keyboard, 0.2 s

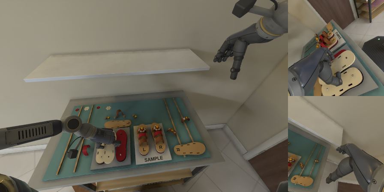R 279 189 353, 0 100 0, 5 0 100, 96, tips 15 -12 123, 21 106 124, 4 106 125, -13 107 122, -28 104 102. L -177 588 244, -1 100 -1, -99 -1 -12, 32, tips 16 -14 109, 16 -78 108, 6 -45 63, -11 -43 56, -22 -42 51. Base. Camera 669, 0 68 73, 100 0 0

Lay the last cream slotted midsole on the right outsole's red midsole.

L> d30 f6 w16 x15
